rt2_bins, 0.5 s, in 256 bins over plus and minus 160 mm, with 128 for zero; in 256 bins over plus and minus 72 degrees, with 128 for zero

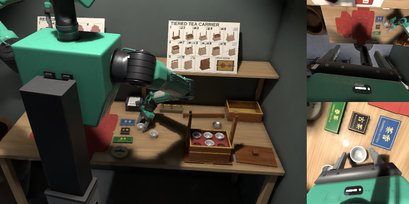R 536 -118 810, -28 36 -89, 78 63 1, 74. L 423 253 1457, 0 0 -100, 0 -100 0, 110. Base. Camera -752 -481 1868, 82 18 -55, 22 -98 1

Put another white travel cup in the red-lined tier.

0 128 128 128 128 128 128 160 128 128 128 128 128 128 0 128 128 128
